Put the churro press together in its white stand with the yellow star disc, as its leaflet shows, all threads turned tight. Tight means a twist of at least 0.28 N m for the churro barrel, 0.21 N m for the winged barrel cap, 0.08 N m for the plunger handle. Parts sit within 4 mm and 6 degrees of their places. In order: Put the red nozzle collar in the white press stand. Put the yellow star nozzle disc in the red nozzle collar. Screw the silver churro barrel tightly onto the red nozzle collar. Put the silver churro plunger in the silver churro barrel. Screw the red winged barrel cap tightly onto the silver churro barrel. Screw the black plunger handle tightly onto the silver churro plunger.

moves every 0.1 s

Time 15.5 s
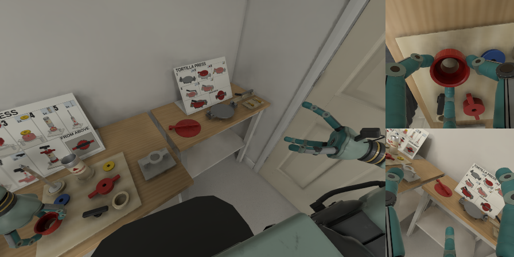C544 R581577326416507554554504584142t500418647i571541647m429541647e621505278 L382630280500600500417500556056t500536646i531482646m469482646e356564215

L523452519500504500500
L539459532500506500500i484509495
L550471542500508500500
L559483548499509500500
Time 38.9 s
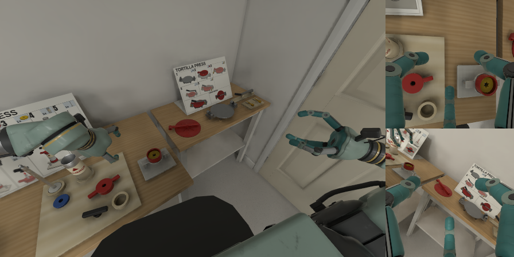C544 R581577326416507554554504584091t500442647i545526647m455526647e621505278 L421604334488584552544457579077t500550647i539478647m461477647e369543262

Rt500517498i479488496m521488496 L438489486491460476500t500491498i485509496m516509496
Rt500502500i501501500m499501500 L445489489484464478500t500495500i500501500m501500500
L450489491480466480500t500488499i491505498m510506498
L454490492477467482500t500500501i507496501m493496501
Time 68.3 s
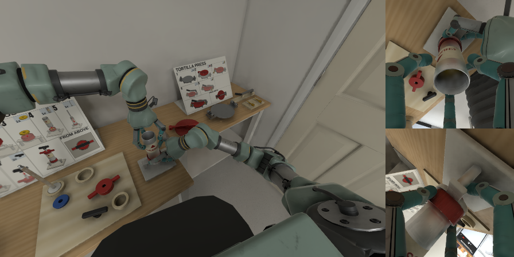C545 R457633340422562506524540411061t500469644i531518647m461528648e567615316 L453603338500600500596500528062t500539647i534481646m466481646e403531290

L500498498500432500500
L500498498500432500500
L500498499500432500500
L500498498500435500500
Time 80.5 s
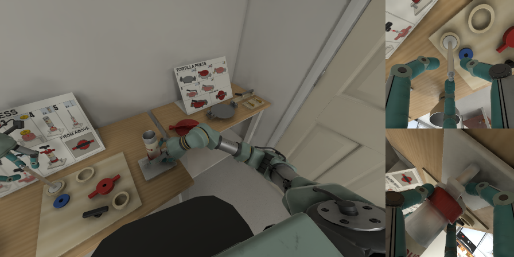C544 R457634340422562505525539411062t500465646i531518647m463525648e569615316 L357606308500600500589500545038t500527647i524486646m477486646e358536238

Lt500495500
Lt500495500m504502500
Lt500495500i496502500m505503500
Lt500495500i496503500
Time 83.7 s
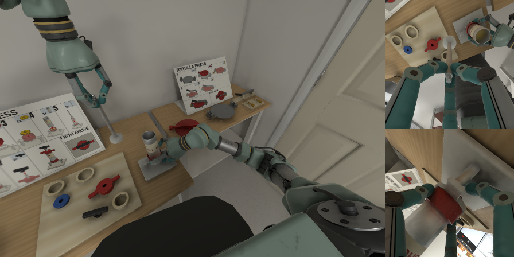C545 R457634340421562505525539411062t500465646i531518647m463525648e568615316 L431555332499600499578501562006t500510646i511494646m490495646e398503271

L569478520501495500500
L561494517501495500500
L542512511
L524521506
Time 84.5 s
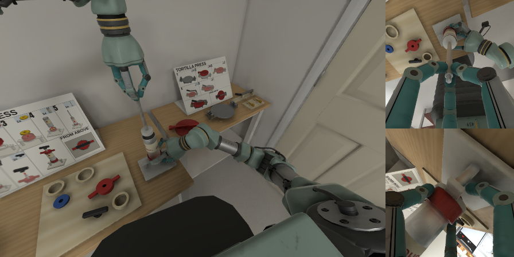C545 R457634340421562505525539411062t500465646i531518647m463525648e568615316 L454556339499600500574501567006t500510646i511494646m490495646e415504281

hold
hold
hold
L500499498
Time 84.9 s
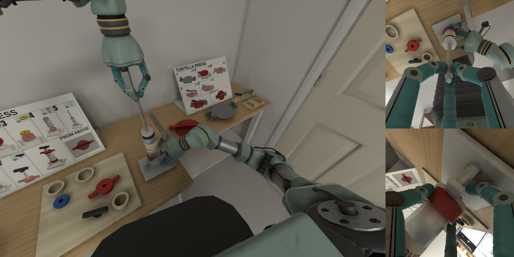C545 R457634340421562505525539411062t500465646i531518647m463525648e568615316 L454556339499600500575500567006t500510646i511494646m490495645e414504281

L499499497
hold
hold
hold
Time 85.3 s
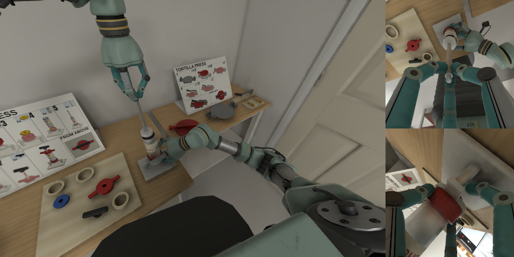C545 R457634340421562505525539411062t500465646i531518647m463525648e568615316 L453556339499600500574500567006t500510646i511494646m490495645e414504281

hold
L501499499
L502500499
L502501499
L503502499
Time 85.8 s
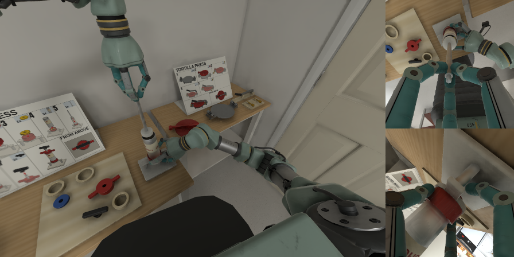C545 R457634340421562505525539411062t500465646i531518647m463525648e568615316 L454556339499600500574500567006t500510646i511494646m490495645e414504281

L502503499
L502504499
L501505499
L500505499
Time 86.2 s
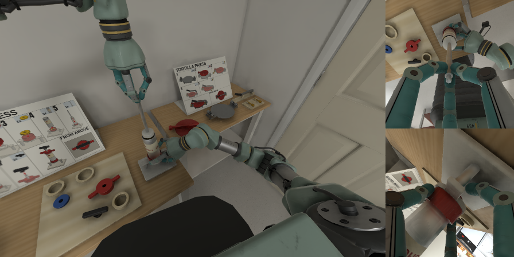C545 R457634340421562505525539411062t500465646i531518647m463525648e568615316 L454558339499600500575501567006t500510646i511494646m490495645e414505282

L500505499
L500505498t500488494m513507493
L500505498
L500506498
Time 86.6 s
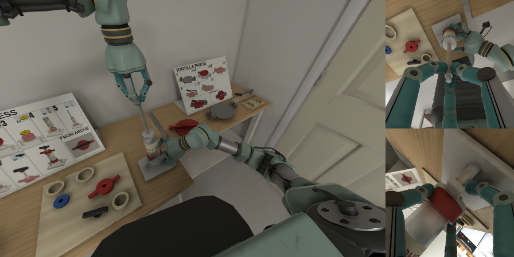C545 R457634340421562505525539411062t500465646i531518647m463525648e568615316 L454560339499600500575500567006t500510646i510494646m490494646e413506282

L501506498
L501506499
L501504499
hold
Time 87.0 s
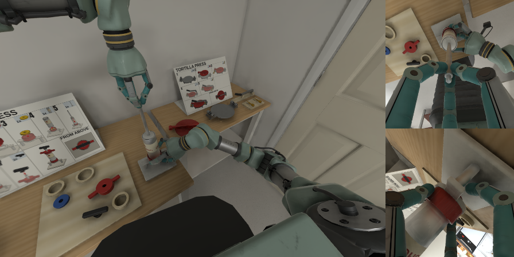C545 R457634340421562505525539411062t500465646i531518647m463525648e568615316 L454562339499600500574500567006t500510646i510494646m490494646e412507283

L500500498
hold
hold
hold
L500508498500500499500
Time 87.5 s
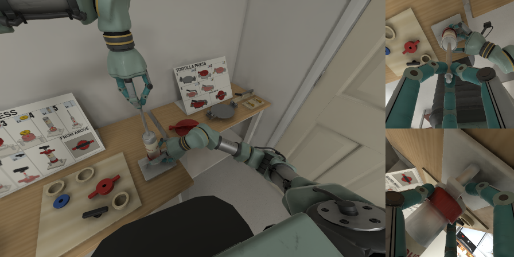C545 R457634340421562505525539411062t500465646i531518647m463525648e568615316 L454563339499600500575500567006t500510646i510494646m490494646e412507283

L500519498
L499530499
L499535499
L499538499
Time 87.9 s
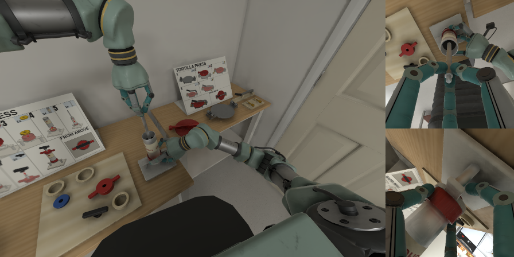C545 R457634340421562505525539411062t500465646i531518647m463525648e568615316 L454572339500600500575500567006t500510646i510494646m490494646e409512284

L500540498
L500540498
L500538498
L500530498
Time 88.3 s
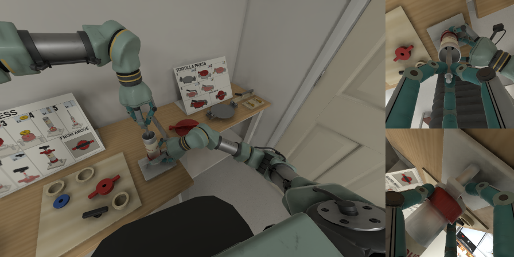C545 R457634340421562505525539411062t500465646i531518647m463525648e568615316 L454585339500600500575500567006t500510646i510494646m490494646e407519287

L501521498
L501513499
L501509499
hold
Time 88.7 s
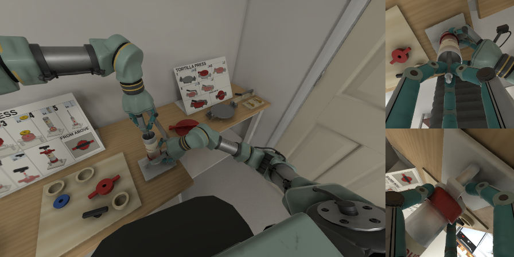C545 R457634340421562505525539411062t500465646i531518647m463525648e568615316 L454590339500600500575500567006t500510646i510494646m490494646e405522288

hold
hold
L500499498
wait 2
Lt500494497i493505496m507503496
L501498499t500501500i499500500m501500500
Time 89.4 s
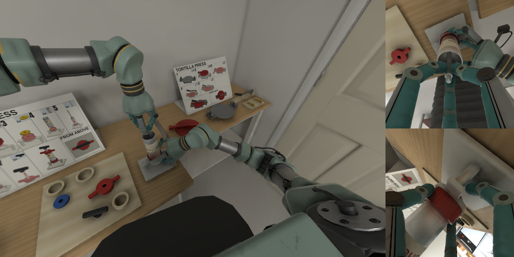C545 R457634340421562505525539411062t500465646i531518647m463525648e568615316 L454590339500600500575500567007t500510646i511494646m490494646e405523288

L501497499t500502500i501499500m499499500
L501494499t500503500i502499500m498499500
L500484499t500503499i503498499m497498499
L500472498501499500500t500508500i507496500m493496500
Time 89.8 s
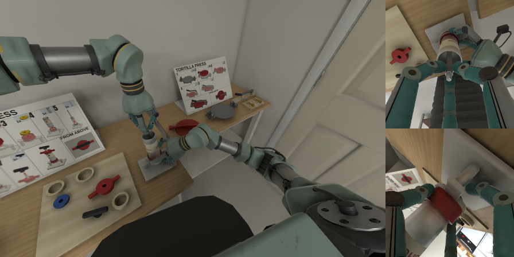C545 R457634340421562505525539411062t500465646i531518647m463525648e568615316 L454589339500600500574500567012t500513646i513492646m488493646e406522288

L497455496503496500500t500516500i514492500m486492500
L492448492507491500500t500523501i520489501m480489501
L483462486514483501500t500526501i523487501m477487501
L475488480520476500500i516491500
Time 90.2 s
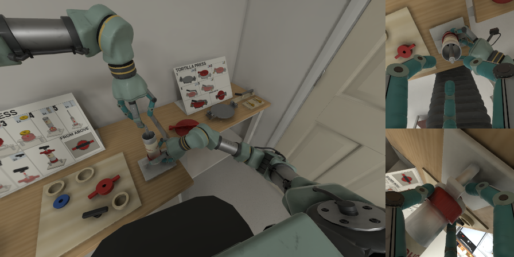C545 R457634340421562505525539411062t500465646i531518647m463525648e568615316 L451575338500600506569496572056t500537647i531482647m469482647e403514282

L469512477524471498500t500510500m490494500
L467525476526468496500
L466532474526466493500
L464537472525464489500
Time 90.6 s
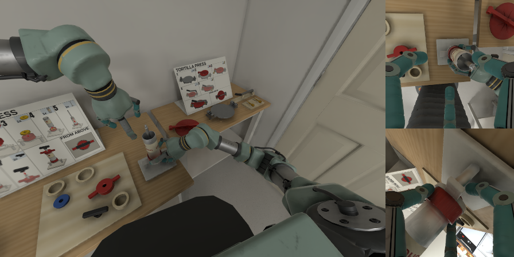C545 R457634340421562505525539411062t500465646i531518647m463525648e568615316 L441581332496594533542472587077t500547647i540477646m460477647e387517272

L460542469520461485500e449538466
L456545468513458481500e451545465
L454546468502456479500e458545466
L455544471492457479500
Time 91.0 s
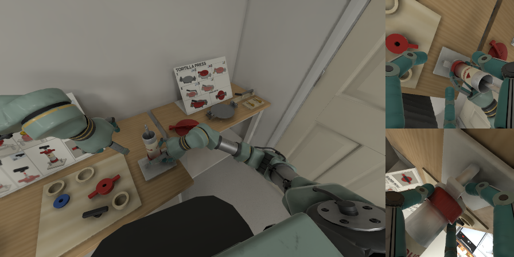C544 R462631342421562506524539411062t500465646i531518647m463525648e573613317 L434590327495588547503453588077t500547647i540477646m459477647e375527264

L459540474484461482500
L463536477478464485500
L466533479475466487500
L468534481475468490500
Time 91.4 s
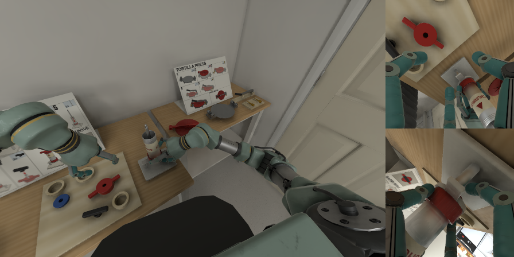C544 R462631342422562506524539411062t500465646i531518647m463525648e573613318 L419605317497597526452476584077t500547647i540477646m459477647e368537257

L472542483477471492500
L477550486481477495500
L485549490487484497500
L493541494
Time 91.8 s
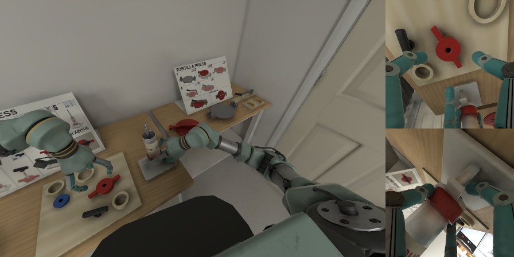C544 R462631342422562506524539411062t500465646i531518647m463526648e573613317 L411620312500600502429498570077t500547647i540477646m459477647e367545257

L498525497
hold
L501503499
hold
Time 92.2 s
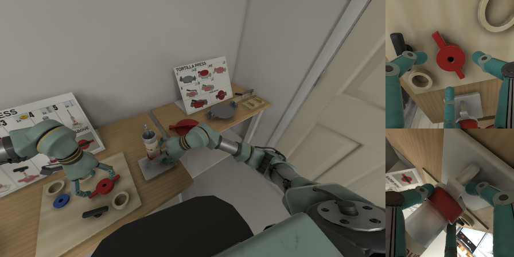C545 R457633340421562505525539411062t500465646i531518647m463526648e569615316 L405629309500600500426500568077t500547647i540477646m459477647e363551255

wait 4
L502498500
hold
hold
L502498500
hold
hold
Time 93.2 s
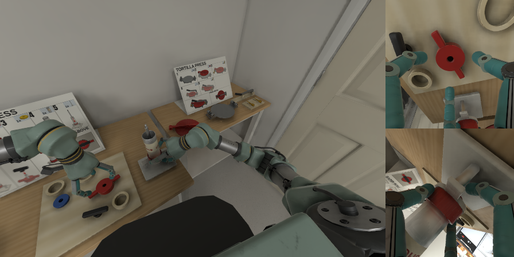C544 R457633340421562505525539411062t500465646i531518647m463526648e568615316 L406629309500600501427500568077t500547647i540477646m459477647e363551256

L503507500
L504516501499501501500
L504524501
L503527501
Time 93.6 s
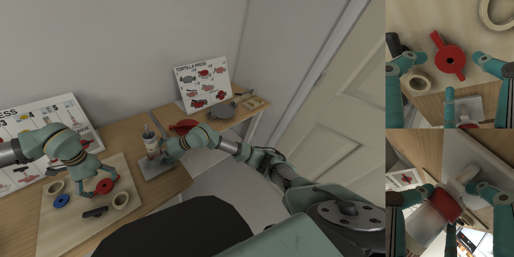C544 R462631342422562506524539411062t500465646i531518647m463526648e573613317 L411630312500600500427500569077t500547647i540477646m459477647e368551260

L502526500
L501523500
L502515499
L501508499
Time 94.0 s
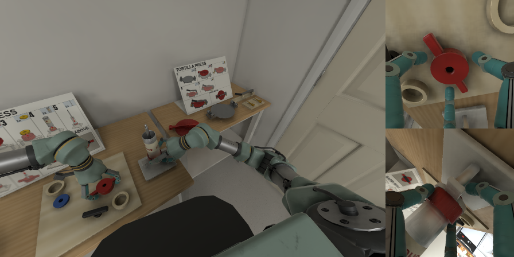C545 R457633340421562505525539411062t500465646i531518647m463526648e568615316 L406641310500600499427500569077t500547647i540477646m459477647e365559259

hold
hold
hold
hold
Lt500491500i493504500m507504500
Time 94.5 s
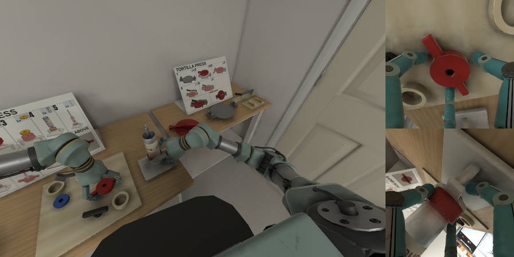C545 R457633340421562505525539411062t500465646i531518647m463526648e568615316 L406642310500600500427500569077t500546647i540477646m459477647e365559259

Lt500488500i490506500m510506500
Lt500496500i497502500m504502500
Lt500495499i493504499m507504499
Lt500488497i485509496m515508496
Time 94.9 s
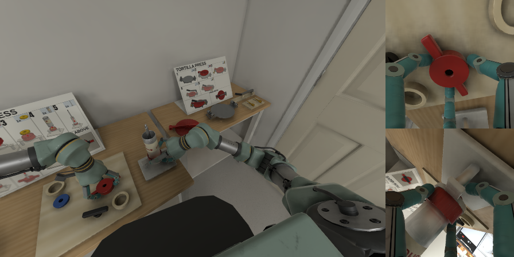C545 R457633340421562505525539411062t500465646i531518647m463526648e568615316 L406642310500600500427500569059t500537646i533481646m467481647e365559259

Lt500481495i478513493m522513492
Lt500483495i479512492m521512492
hold
L501492499i480511493
L501480499t500485495i481511493m519511493e500487501
